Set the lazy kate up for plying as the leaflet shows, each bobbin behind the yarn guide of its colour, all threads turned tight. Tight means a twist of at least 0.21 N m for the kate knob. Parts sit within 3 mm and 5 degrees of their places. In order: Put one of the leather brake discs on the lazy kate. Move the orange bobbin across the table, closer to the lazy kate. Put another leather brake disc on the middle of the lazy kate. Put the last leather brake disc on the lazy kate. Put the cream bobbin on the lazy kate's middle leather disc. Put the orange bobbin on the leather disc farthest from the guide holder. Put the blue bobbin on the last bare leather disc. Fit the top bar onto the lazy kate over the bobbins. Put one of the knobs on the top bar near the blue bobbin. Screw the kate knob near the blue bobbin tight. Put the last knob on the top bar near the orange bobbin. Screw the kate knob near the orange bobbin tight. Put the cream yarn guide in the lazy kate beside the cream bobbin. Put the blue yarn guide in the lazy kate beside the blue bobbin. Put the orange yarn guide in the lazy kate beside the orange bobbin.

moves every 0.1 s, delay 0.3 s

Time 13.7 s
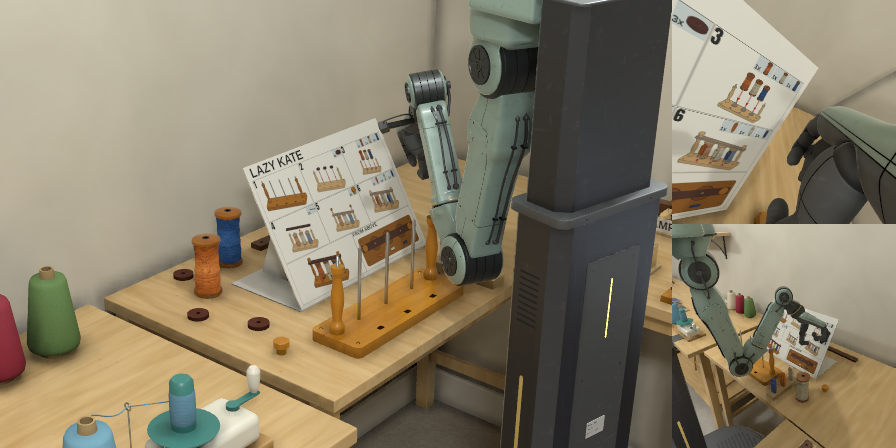C523 R543704808523597510479495598028t522523629i522589631m508552590r487548580e563717727

R480498479508504494500
R479498477508503495500
R476497475509501496500
R474497473509500497500
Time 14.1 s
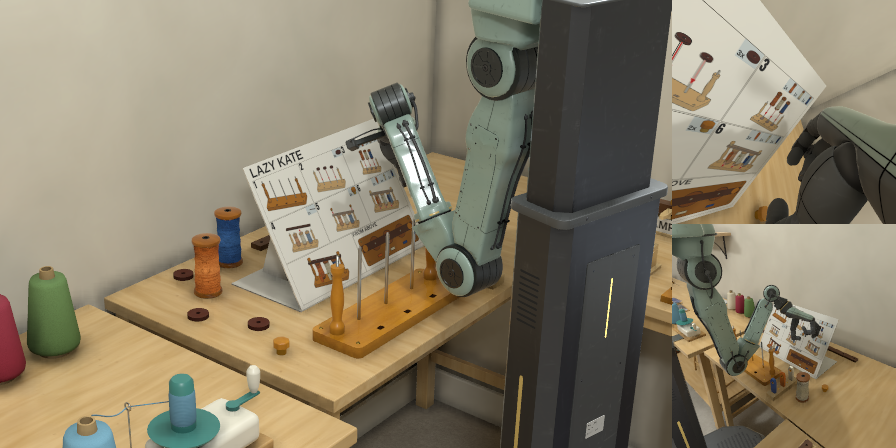C523 R534703799535592518486486598028t522523629i522589631m508552590r487548580e561718719

R473496470509498499500
R470495467509495501500
R469495466509494503500
R468495465509493504500
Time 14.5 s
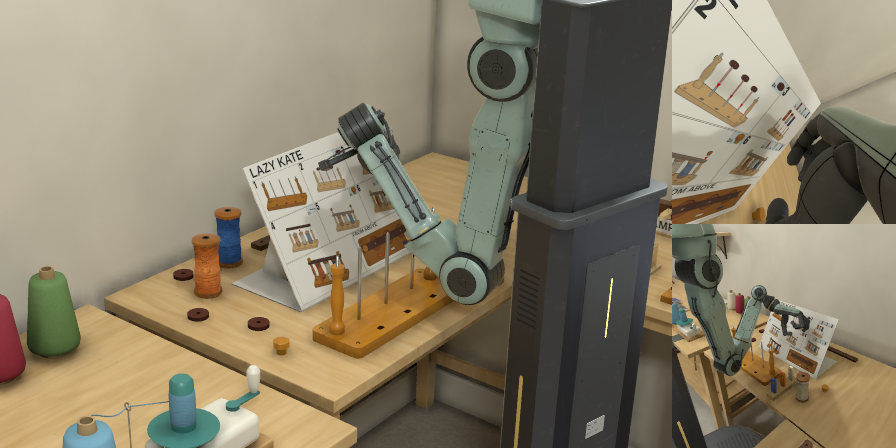C523 R524701789541586530487473595028t522523629i522589631m508552590r487548580e562718714

R468495464509492505500
R467495464509491505500
R466495464509491505500
R464495464508492504500
